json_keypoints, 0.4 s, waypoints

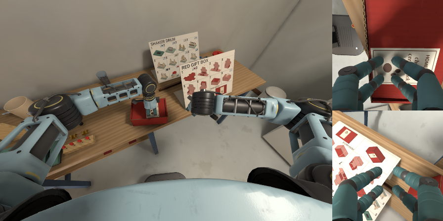R 446 -188 200, 55 -23 -80, -51 67 -54, 16, tips 18 -16 131, 19 16 131, -19 16 131, -19 -16 131. L 491 44 98, 0 0 -100, 100 3 0, 12, tips 19 14 131, 19 -14 131, -19 -14 131, -19 14 131. Base. Head -5 56. Camera 125 -7 651, 55 -5 -83, -9 -100 0
{"right": {"points": [379.1, -160.1, 296.1, 454.8, -199.7, 209.9, 436.3, -175.4, 190.1], "thumb": [18.4, -16.2, 131.4], "index": [18.6, 16.4, 131.2], "middle": [-18.6, 15.9, 131.4], "ring": [-18.6, -16.0, 131.1]}, "left": {"points": [490.8, 44.1, 218.3, 506.6, 44.9, 98.3, 474.6, 43.9, 98.3], "thumb": [18.6, 14.1, 131.1], "index": [18.6, -14.1, 131.0], "middle": [-18.6, -13.8, 131.0], "ring": [-18.6, 13.9, 130.8]}, "base": [0.0, 0.0, 0.000], "head": [-0.087, 0.978]}

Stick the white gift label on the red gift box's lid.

{"right": {"points": [379.0, -160.1, 296.1, 454.7, -199.7, 209.9, 436.2, -175.4, 190.1], "index": [18.6, 16.8, 131.4], "middle": [-18.6, 15.9, 131.5], "ring": [-18.6, -16.6, 130.8]}, "left": {"points": [494.1, 45.2, 209.6, 507.0, 45.3, 89.2, 474.4, 44.3, 90.1], "thumb": [18.6, 14.5, 130.9], "index": [18.6, -14.5, 131.1], "middle": [-18.6, -14.2, 131.1], "ring": [-18.6, 14.3, 130.9]}, "base": [-0.2, 0.0, 0.000]}
